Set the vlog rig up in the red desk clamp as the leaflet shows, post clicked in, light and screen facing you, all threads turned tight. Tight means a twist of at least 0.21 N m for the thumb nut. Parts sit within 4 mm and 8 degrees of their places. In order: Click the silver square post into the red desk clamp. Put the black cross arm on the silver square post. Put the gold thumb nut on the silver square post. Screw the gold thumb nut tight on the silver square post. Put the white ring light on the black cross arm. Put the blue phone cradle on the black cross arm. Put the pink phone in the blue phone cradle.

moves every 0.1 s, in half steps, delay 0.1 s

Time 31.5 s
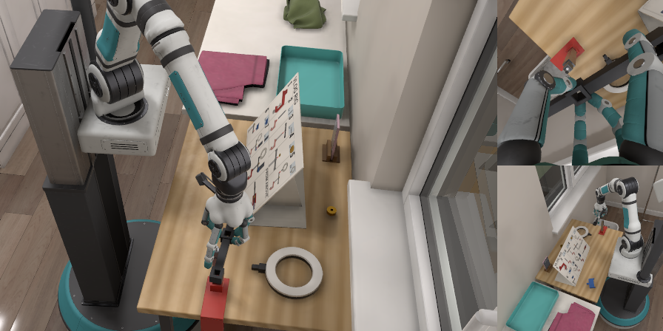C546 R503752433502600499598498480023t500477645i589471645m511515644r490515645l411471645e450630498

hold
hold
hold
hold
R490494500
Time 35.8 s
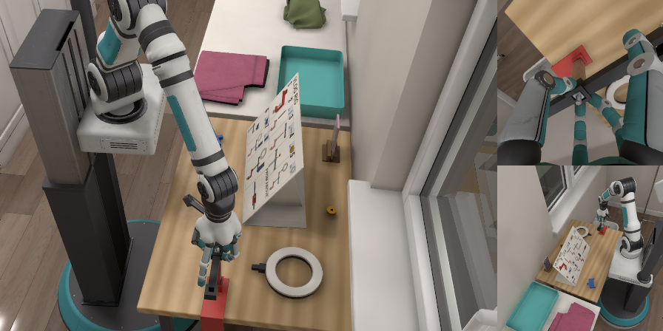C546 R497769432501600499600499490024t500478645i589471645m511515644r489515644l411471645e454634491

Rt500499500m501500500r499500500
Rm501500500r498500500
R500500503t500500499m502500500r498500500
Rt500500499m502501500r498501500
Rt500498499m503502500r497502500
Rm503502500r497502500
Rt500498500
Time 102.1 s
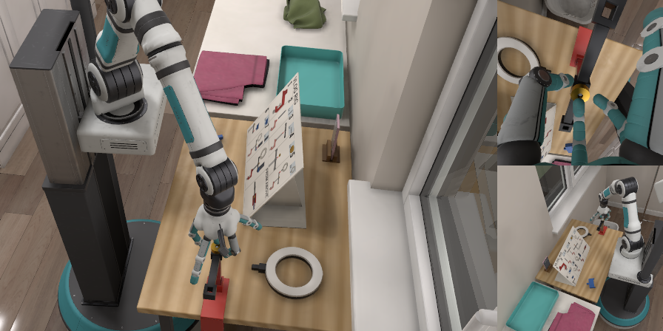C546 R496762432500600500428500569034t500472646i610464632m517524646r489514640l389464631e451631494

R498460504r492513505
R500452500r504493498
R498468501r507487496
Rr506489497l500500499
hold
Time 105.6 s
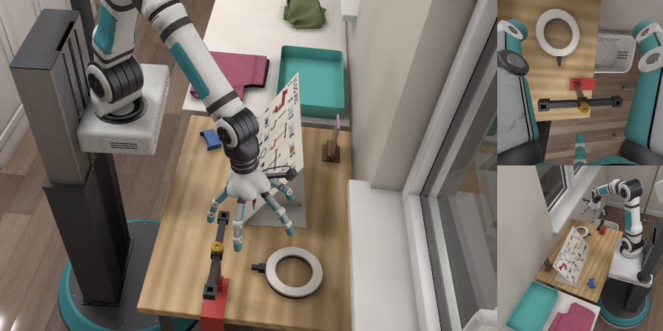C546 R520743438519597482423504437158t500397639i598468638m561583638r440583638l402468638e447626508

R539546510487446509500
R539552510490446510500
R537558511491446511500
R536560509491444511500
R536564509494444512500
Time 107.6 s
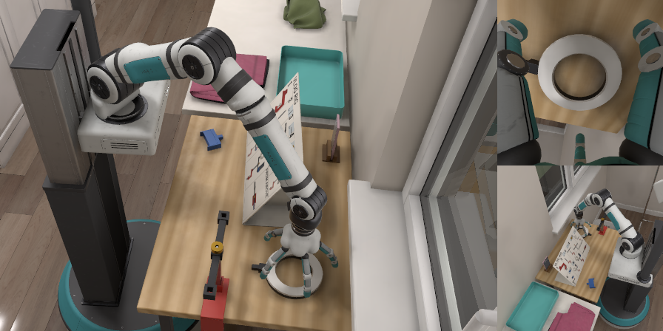C546 R549796444500600500573500432158t500397639i598468638m561583638r440583638l402468638e488663486

hold
R499510498
R499522498
R499532498
R497536500499500498500
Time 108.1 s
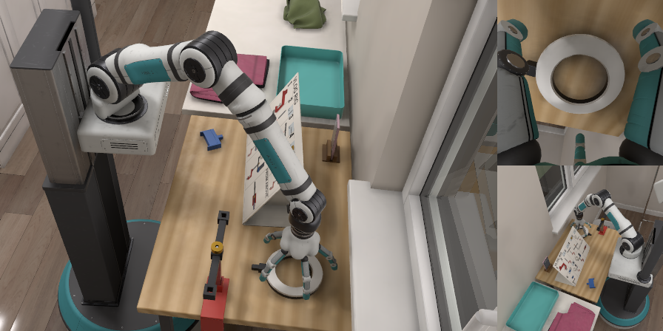C546 R549800444500600500573500432158t500397639i598468638m561583638r440583638l402468638e489664485

R497534502
R498524501
R498516501
R498510501
R498504501
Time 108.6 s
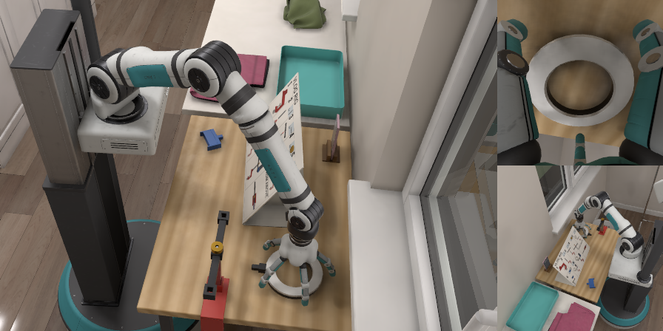C546 R549807444500600500573500432158t500397639i598468638m561583638r440583638l402468638e491669483

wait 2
Rt500504503i498501502m499499502r501499502l503501502
Rt500507505i494502504m497496504r503496504l506502504
Rt500510506i491503506m495493506r505493506l509503506
Rt500511506i489503507m493491507r506491507l510503507
Rt500510503i490503505m493490505r507491505l510503505
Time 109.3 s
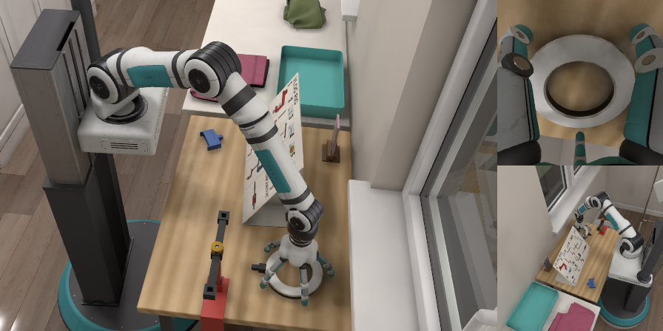C546 R549808444500600500573500432158t500403643i594470642m559580641r442580641l407470642e492670483

Rt500507502i490503503m492490503r507490503l510503503
Rt500505500i490503501m493491501r507490501l511503501
Ri494502500r503495500l505502500
Rt500497500i492503503m495493503r505494503l508503503
Rt500510504i473509506m483477506r517478506l527509506
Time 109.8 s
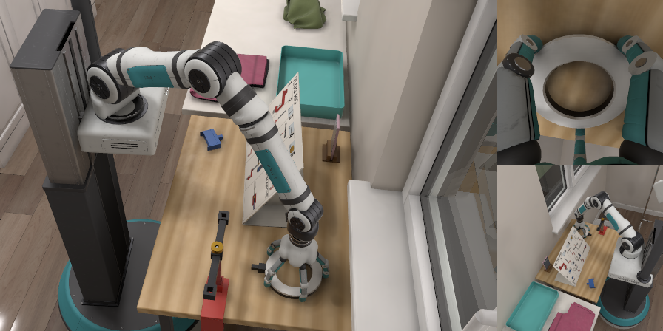C546 R549808444500600500573500432155t500413646i582473646m550569645r450568646l419473646e492670483

Rt500525505i455515503m472461503r528462503l546515503
Rt500530504i448518500m468456499r532457499l552518500
Ri448519500
Rt500528504
Rr531458499
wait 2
R498478501
R498456501499500498500
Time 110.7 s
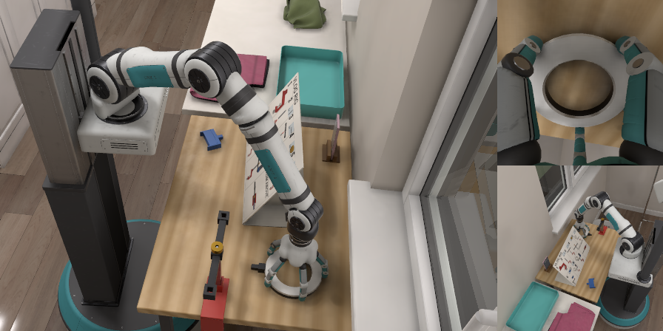C546 R549807444500600500573500432151t500414647i580473647m548567647r451566648l421473647e491670483

R501432502489502488500
R500418503480504478500
R502406503473508468500
R504402502471510459500
R506402501475508457500
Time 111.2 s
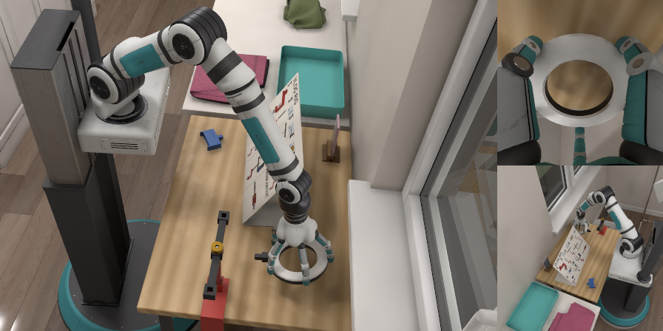C546 R550788444518597483568475431151t500414647i580473647m548567647r451566648l421473647e483653490

R504406499480506458500
R502424496486504466500
R501444494490502475500
R503454493492500479500i448520500m470457499
R503454493495500479500
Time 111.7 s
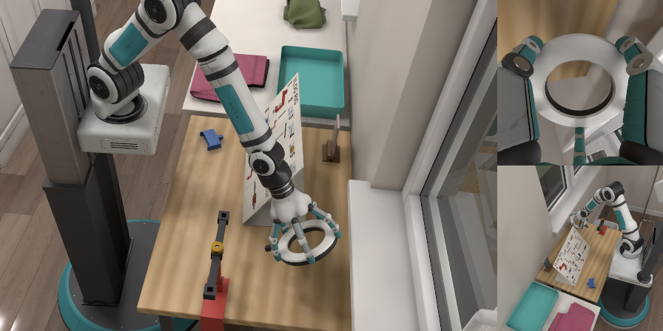C546 R552767442546583468552446434151t500414647i580473647m548567647r451566648l421473647e469638499

R500442490496500473500
R501424487496496463500
R501412484495494455500
R502412482497492451500
R502422479498490452500
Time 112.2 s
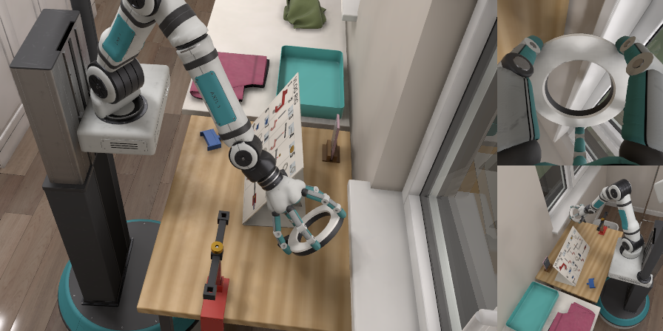C546 R554746439574559467531427439151t500414647i580473647m548567647r451566648l421473647e458631501

R503432476498486452500
R503444476500484451500
R503452476500482451500
R503460476501480453500
R503468476501478453500i449521500r531459499l551519500
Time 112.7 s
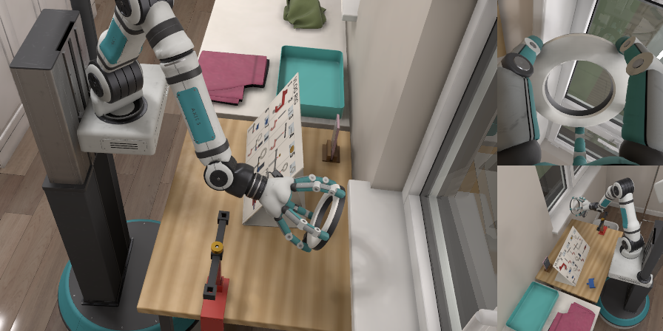C546 R556731433595522480506419441151t500414647i580473647m548567647r451566648l421473647e457635491

R504470475501480460500
R507466471499486471500
R508460473499492484500
R506458481
R501468492
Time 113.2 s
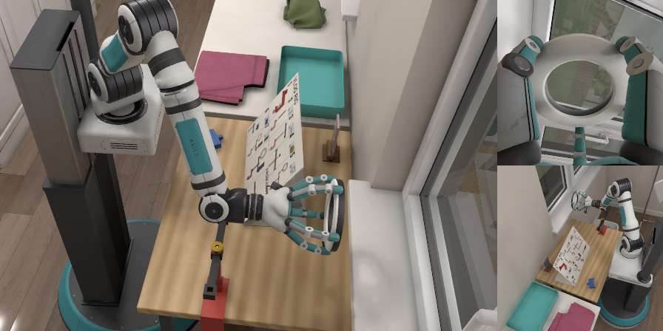C546 R558722426600501491495419441151t500414647i580473647m548567647r451566648l421473647e459641483

R499482498499502498500
hold
hold
Ri449522500m471456499
B498501500
B490506499
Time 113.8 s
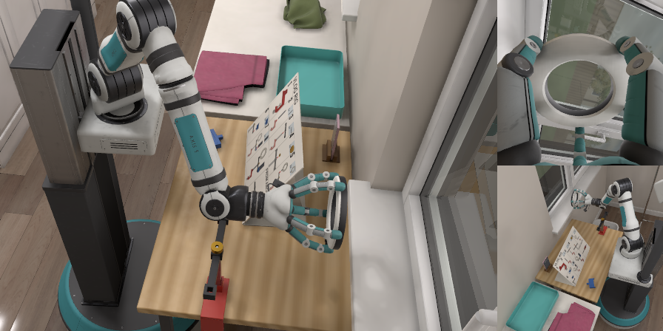C546 R558720425600500490494419441151t500414647i580473647m548567647r451566648l421473647e458640483

B479512498
B468518498
B459524497
B452528496
B447531496
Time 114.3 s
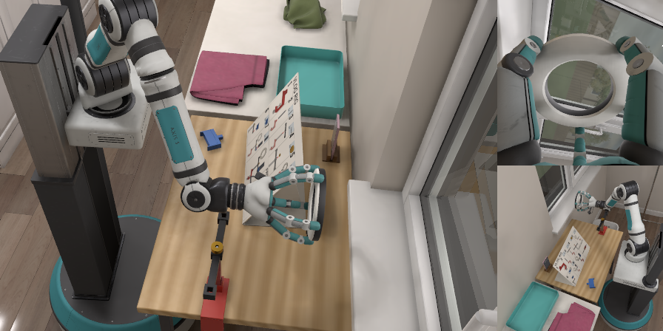C546 R545720432599500490494419441151t500414647i580473647m548567647r451566648l421473647e445640491

B444532496
B443533496
B445532496
B450530496
B456526496
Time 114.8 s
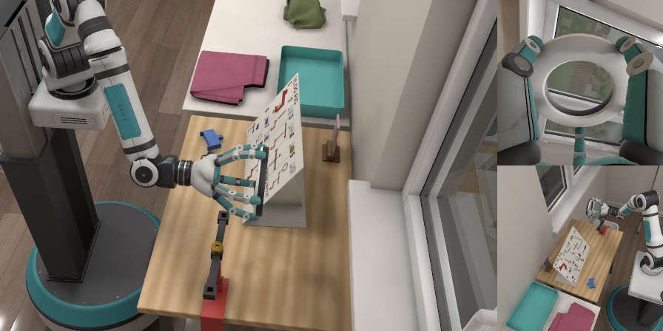C546 R515720449599500488493419442151t500414647i580473647m548567647r451566648l421473647e417640509

B464521497
B474515498
B485508499
hold
hold
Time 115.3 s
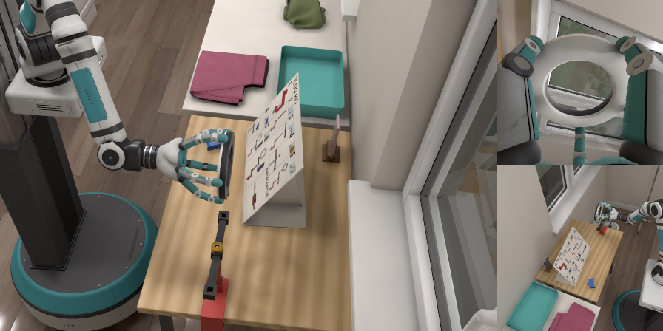C546 R497719459599500487492419442151t500414647i580473647m548567647r451566648l421473647e400640519

hold
Ri448523500m472456499
hold
hold
hold
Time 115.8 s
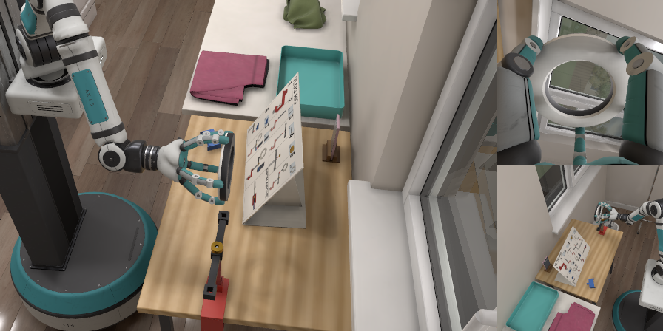C546 R498720458599500487492419442151t500414647i580473647m549567647r451566648l421473647e400640519

hold
R495496503501500502500
R495500506500500503500
R493522507
R493548507500498497500
R493558505
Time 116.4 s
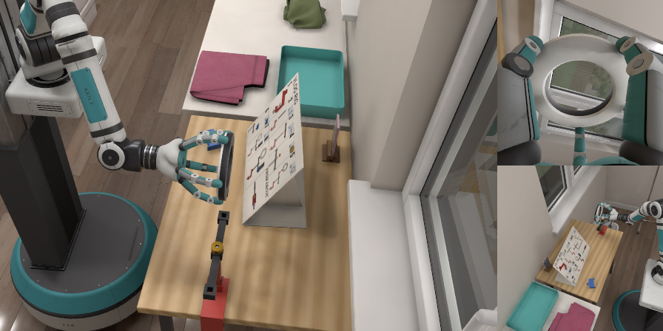C546 R497723459599501487493419442151t500414647i580473647m549567647r451566648l421473647e401642517

R497554502
R497538502499500498500
R498524504
R497510502
hold
